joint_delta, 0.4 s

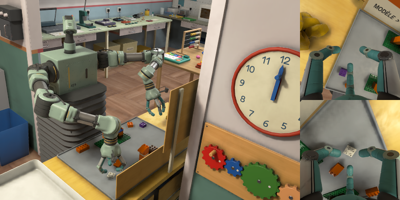R joints 92 29 -107 75 -112 87 -6, 604 -206 844, 5 -1 -100, -90 -44 -4, 47, tips 0 -32 132, 27 16 132, -28 16 132. L joints 99 57 -102 128 -145 93 14, 501 269 934, 48 5 -88, 74 -57 37, 56, tips 0 36 146, 31 -18 146, -31 -18 147. Torso joints 324. Base. Camera 1359 -930 1723, -55 71 -44, 76 64 8

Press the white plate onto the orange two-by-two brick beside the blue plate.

R482484500459516502472501t500500500i500500500m500500500 L500499500500500503503500t500499500i500501500m500500500 B500500500
